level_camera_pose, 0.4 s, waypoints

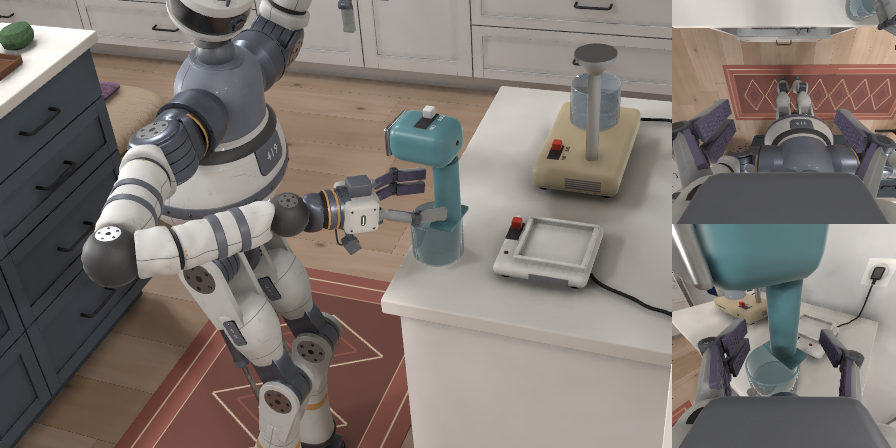R 42 915 1319, 96 14 26, 26 0 -97, 90. L -35 726 1615, 0 100 0, -39 0 -92, 120. Camera 1944, -7 58 81, 99 12 0
R511729580596514526526500403090 L491682654500600500461500408120

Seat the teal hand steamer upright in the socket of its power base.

R520730582596514525526500403072
